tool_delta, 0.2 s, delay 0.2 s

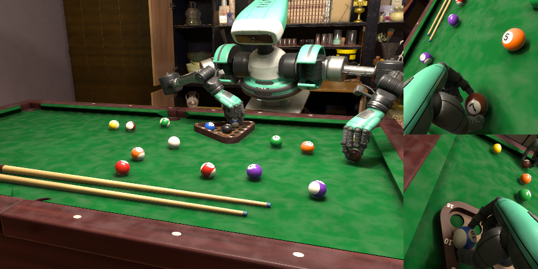R 129 358 1369, 11 98 18, 85 0 -52, 23, tips 15 20 125, 15 71 125, 6 45 63, -10 43 56, -22 41 51. L 453 363 982, -1 100 -1, 92 1 40, 24, tips 15 -19 125, 15 -72 126, 6 -43 74, -10 -40 66, -22 -39 59. Base. Camera 396, -1 29 96, 100 2 0

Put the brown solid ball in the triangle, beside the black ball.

R499500504500500500485t501514498i502486497m500500500r500499500l500500500 L500500501500500500483t501484497i502515496m500500495r500500495l501499497
